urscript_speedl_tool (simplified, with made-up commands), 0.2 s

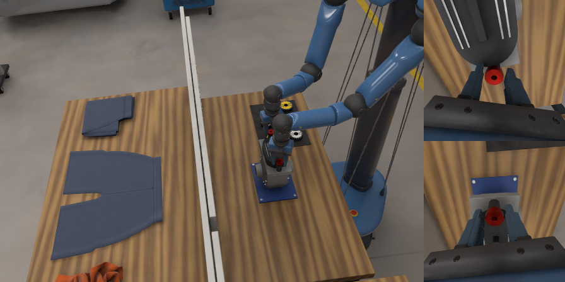R 170 1341 1338, 0 100 0, 97 0 23, 38. L 190 1342 1158, 0 100 0, 95 0 -31, 38. Base. Camera 1582, -5 72 69, 100 7 0

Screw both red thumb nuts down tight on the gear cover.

right: speedl(in_tool([-0.002, -0.002, 0.002, 0.01, -0.01, -2.07]), a=5)
right: rq_move(151)
left: speedl(in_tool([-0.002, -0.002, 0.002, -0.02, 0.00, -2.06]), a=5)
left: rq_move(152)
set_base([0.000, 0.000, 0.00])
